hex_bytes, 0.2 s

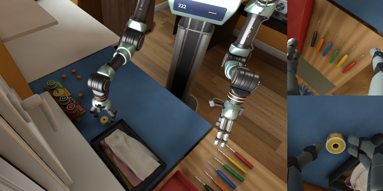R -150 808 513, -1 100 -9, 99 0 -16, 46, tips 0 -32 146, 12 31 146, -12 31 147. L 339 672 375, -15 92 -38, 33 40 85, 126, tips 0 75 145, 12 -74 147, -12 -74 147. Base. Camera 837, 4 77 63, 100 -5 0

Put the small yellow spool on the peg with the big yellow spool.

807809858800800800A13800800800800800800800800800800800800800800800000800800800800800800800800800800800800
